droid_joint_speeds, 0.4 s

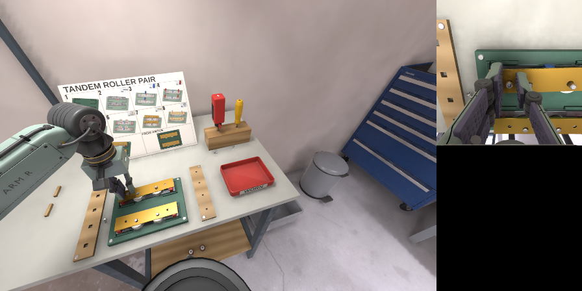R joints -86 99 74 122 -107 -98 -38, 581 155 56, 0 0 -100, 0 -100 0, 16. Torso joints 601. Base. Head -18 43. Camera 235 -26 487, 70 -23 -68, -31 -95 0

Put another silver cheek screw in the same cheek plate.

[0.05, 0.06, -0.06, -0.03, -0.08, -0.02, -0.07, 0.86, -0.001, 0.000, 0.000, 0.000, 0.00, 0.00]
